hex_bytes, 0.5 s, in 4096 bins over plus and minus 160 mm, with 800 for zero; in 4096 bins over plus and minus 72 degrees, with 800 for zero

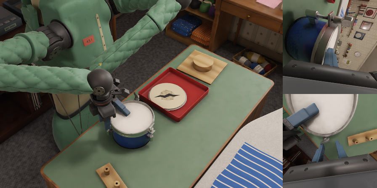R -128 937 769, 1 100 0, 51 0 -86, 36. L -51 961 840, 72 33 -61, 26 -94 -21, 0. Base. Camera 1926, 1 71 70, 100 -1 0

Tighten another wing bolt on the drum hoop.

8CF78980C800800800AB480D802806800800800FFF7FF7FE7FD
